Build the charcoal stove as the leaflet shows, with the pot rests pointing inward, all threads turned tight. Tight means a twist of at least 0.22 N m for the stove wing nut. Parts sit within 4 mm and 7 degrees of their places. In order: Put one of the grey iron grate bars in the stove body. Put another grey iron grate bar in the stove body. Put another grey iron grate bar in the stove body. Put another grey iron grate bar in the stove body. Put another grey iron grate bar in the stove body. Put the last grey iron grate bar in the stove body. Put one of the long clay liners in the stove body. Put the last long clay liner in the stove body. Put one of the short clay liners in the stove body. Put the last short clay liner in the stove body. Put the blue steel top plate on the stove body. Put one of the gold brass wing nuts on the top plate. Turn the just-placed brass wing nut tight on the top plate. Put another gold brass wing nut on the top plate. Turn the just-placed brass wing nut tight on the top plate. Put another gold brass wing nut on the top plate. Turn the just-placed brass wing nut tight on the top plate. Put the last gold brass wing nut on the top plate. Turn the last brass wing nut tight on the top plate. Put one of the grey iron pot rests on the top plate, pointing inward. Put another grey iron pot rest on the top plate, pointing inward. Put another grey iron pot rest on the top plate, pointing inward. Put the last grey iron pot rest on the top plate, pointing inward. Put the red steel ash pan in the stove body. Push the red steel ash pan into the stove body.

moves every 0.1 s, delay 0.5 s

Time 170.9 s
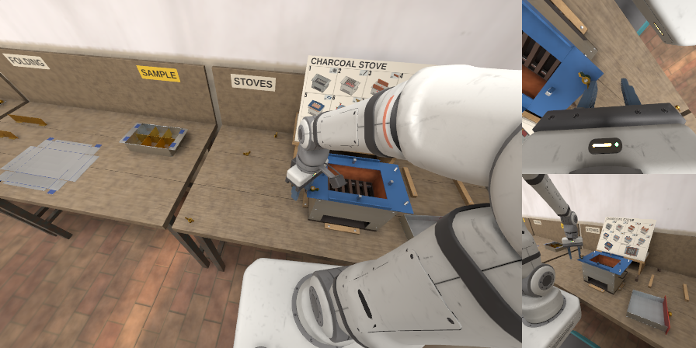C551 R531623336500600500424500436043e541509262

R498499475
R486500481
R476500494
R471500505
R472500515
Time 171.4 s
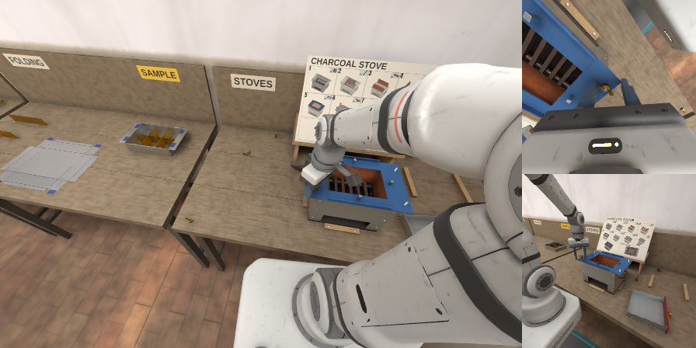C551 R541623332500600500424500435044e540510257

R479500520
R495500523
R510500524
R522500519
R527500512500499500500
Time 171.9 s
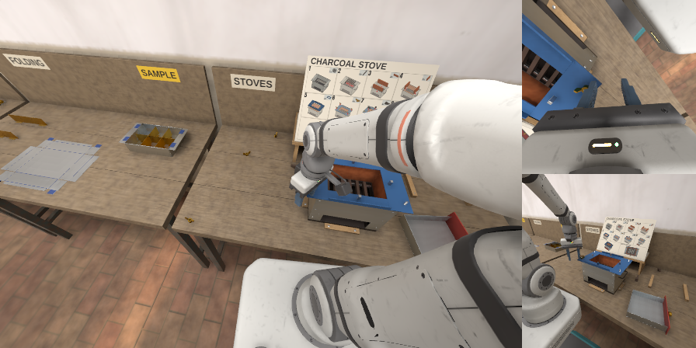C551 R531623330500600500424500435044e542510255

R524501500501492500500
R518501493501484500500
R511501491500480500500
R506501494500480499500
R503501498500481499500
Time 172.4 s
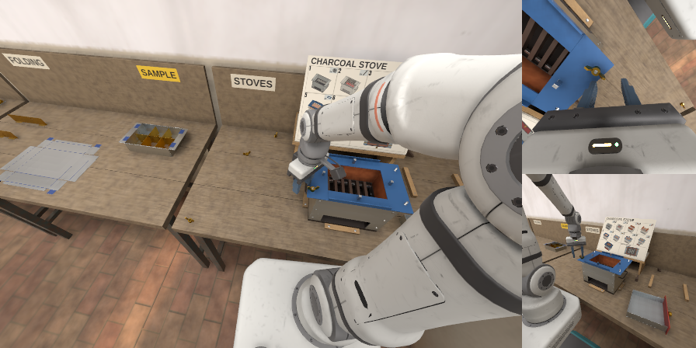C551 R535624340500600500424500435044e540510266

R501500499500483500500
R501500499500489500500
R500500500
hold
hold
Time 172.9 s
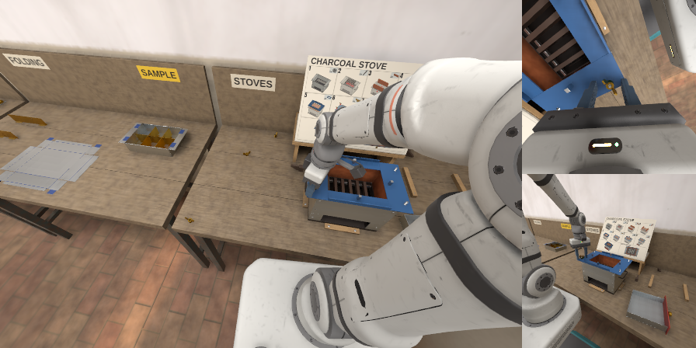C551 R541624338500600500448500414044e541509263

R500499500
R499498499
hold
R500499500
hold
hold
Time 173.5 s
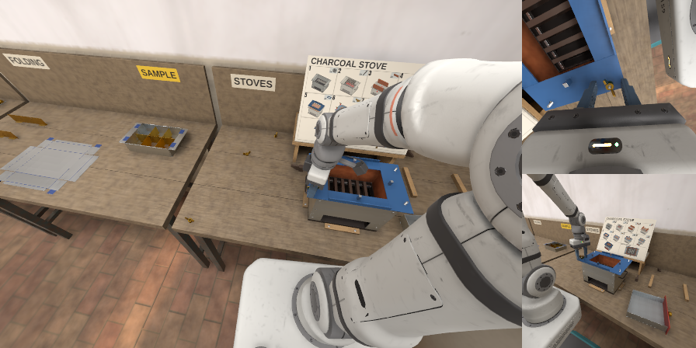C551 R541624337500600500457500410044e541509263

R500500500500500500460
R500500500500500500460
R500500500500500500460
R500499500500500500462
hold
